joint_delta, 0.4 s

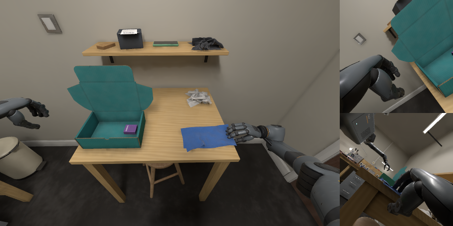R joints 39 49 -64 28 -6 108 54, 529 -313 773, 0 82 -57, -1 57 82, 39, tips 17 17 124, 26 72 125, 6 74 125, -15 71 121. L joints 107 141 -114 133 77 -35 20, 466 483 967, 26 1 -96, -96 0 -26, 32, tips 17 -23 124, 26 -71 124, 6 -71 124, -15 -71 121. Torso joints 539. Base. Head 0 42. Camera 134 0 1301, 74 0 -67, 0 -100 0

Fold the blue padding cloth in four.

R501508507521499487509480t500512498i499493499m500496499r500497500 L500500500500500500500499t500500500i500501501m500501500r500500500 B500500500 E499500
